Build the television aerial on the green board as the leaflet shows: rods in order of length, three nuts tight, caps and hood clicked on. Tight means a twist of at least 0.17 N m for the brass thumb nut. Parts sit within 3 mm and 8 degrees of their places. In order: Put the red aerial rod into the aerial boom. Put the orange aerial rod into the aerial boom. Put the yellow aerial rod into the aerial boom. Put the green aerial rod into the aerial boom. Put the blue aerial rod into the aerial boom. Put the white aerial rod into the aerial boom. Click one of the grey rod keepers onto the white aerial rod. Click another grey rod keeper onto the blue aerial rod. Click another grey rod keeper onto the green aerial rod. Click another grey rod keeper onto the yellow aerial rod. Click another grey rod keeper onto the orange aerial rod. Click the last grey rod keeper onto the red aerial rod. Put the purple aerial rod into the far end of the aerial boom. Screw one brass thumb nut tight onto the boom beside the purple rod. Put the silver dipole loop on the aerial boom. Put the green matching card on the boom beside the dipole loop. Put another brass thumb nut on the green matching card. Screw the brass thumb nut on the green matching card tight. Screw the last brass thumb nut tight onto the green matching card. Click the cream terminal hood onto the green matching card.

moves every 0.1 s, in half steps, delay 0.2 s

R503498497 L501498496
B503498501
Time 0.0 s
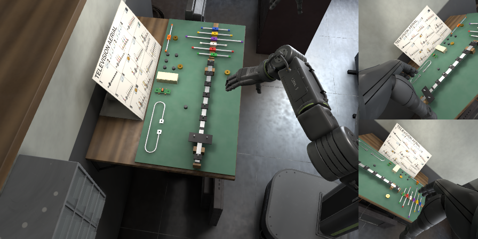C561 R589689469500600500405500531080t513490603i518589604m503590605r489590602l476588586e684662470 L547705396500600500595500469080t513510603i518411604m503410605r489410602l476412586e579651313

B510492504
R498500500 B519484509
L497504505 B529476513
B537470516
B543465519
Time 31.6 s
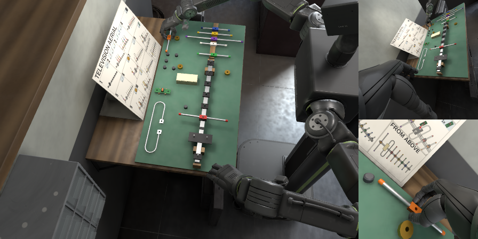C561 R479774523500600500401500513020t512523604i520556605m505556605r492534555l482533550e572703520 L528705315500600500558500418080t513510603i518411604m503410605r489410602l476412586e610678283

Ri500496500m500496500
Rt502516494i499493498m500492496r500500499l501500499
Rt504531485i497486494m500485492r500500497l501500498
R502494499t505534482i497485493m499484491
R505470497500494500500t504530485i498486494m499485492l501500498
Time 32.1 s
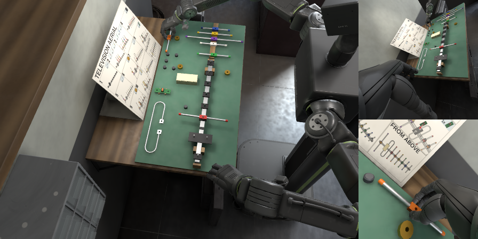C561 R479774523500600500401500513011t513528604i520552605m505551605r492534555l482533550e572702520 L528705315500600500558500418080t513510603i518411604m503410605r489410602l476412586e610678283

R507444489500486500500i498484494m499484492r500500498l501500498
R516428467500474502500t503529486r500500498
R524428442500464500500t502527487i497486495m498486493r500500498l500500498
R534442420500460500500t502524489i498489496m497488494r500500498l500500498
R537460404500458500500t502520492i498491497m497489495r500500498e525480514
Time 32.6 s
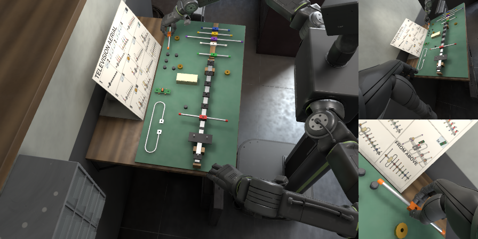C561 R481765520500600500400500503010t513529604i520551605m508551605r492534551l483533547e575699522 L528705315500600500558500418080t513510603i518411604m503410605r489410602l476412586e610678283

R541476397500456500500t502518493i499492497m498490496r500500498l500500498e515482508
R542488395499456498500t502516494m499491496r500501498l500501498
R542496393499456498500i499493497
R542498393498456500500
R544500393498456500500t502519493i498491497m499490495r500501499l500501499
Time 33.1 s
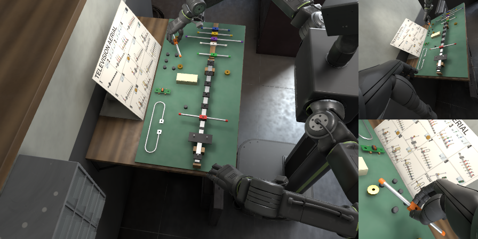C561 R489757498499600501405500470011t513528604i520552605m506551605r492534548l482534544e580695525 L528705315500600500558500418080t513510603i518411604m503410605r489410602l476412586e610678283

R544500393498456500500t502524490i498488496m498487494e487498493
R542500393499456498500t503527488i498486495m498486493
R542500391499456498500t503527487m499486493r499501499
R544502391499456498500
R544500393498456500500t502527488m501487494
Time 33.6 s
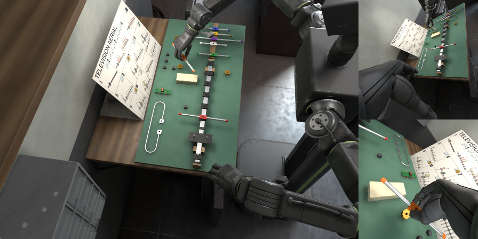C561 R498757474499600501420500439010t513528604i520552605m504551605r492535547l482535543e579694524 L528705315500600500558500418080t513510603i518411604m503410605r489410602l476412586e610678283

R542500393498456500500e463498473
R542500393498456500500t502525489i498488496
R542500393498458500500t502523490i498489496m499488494
R542500395498458500500t502521492i498491497m498489495
R543500397498458500500t501519493m498490495
